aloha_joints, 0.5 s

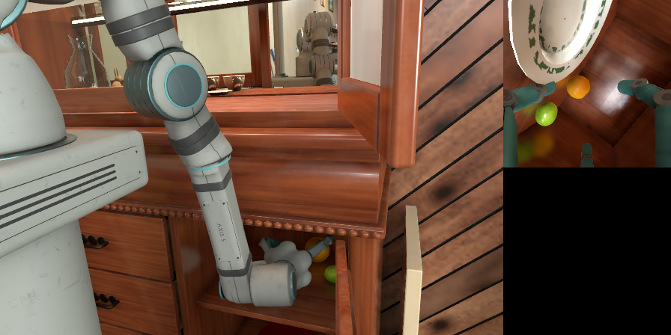R joints 25 74 75 20 -35 -63 6, 613 -182 92, 94 12 -31, 31 4 95, 137, tips 0 -65 179, 55 33 178, -92 53 179. Camera -252 -430 603, 89 37 -27, 37 -93 -6
[0.438, 1.299, 1.310, 0.346, -0.607, -1.096, 0.108, 0.74, 0.000, -0.065, 0.179, 0.055, 0.033, 0.178, -0.092, 0.053, 0.179]

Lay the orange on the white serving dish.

[0.338, 1.262, 1.361, 0.370, -0.494, -1.130, 0.080, 0.74, 0.000, -0.065, 0.179, 0.056, 0.033, 0.179, -0.091, 0.052, 0.179]
